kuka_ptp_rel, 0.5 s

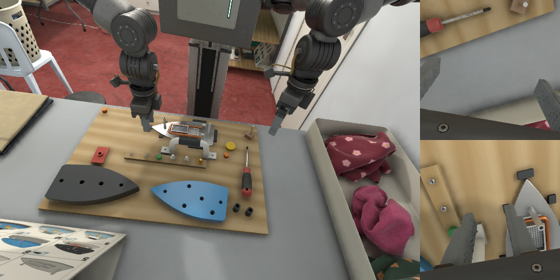R joints 101 12 -115 103 -65 6 84, 491 -104 876, 0 0 -100, -100 -10 0, 34. L joints 121 41 -125 122 -66 12 -130, 451 300 964, 0 0 -100, -89 45 0, 110. Torso joints 708. Camera 937 119 1367, -66 -3 -75, -17 98 11

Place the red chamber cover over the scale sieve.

R: PTP_REL {A1 -1.72, A2 6.34, A3 -6.41, A4 -14.12, A5 3.97, A6 4.08, A7 -19.26}
L: PTP_REL {A1 -0.13, A2 -0.05, A3 -0.03, A4 -0.05, A5 0.06, A6 -0.11, A7 0.00}
SET_torso({t1 0.9})
